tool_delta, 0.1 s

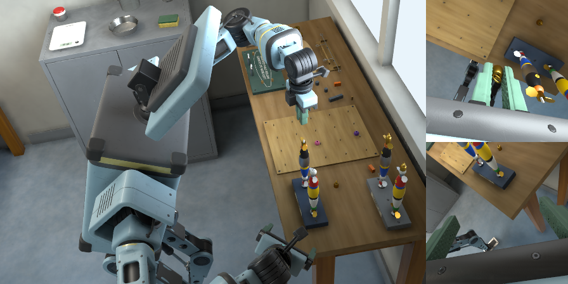R 36 1055 695, 28 60 75, 82 26 -51, 110. L 118 1024 1105, 0 100 1, 32 1 -95, 14. Base. Camera 2126, -11 70 71, 99 15 0

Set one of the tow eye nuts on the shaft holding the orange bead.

R500500500 L485543478499500491495 B500500500
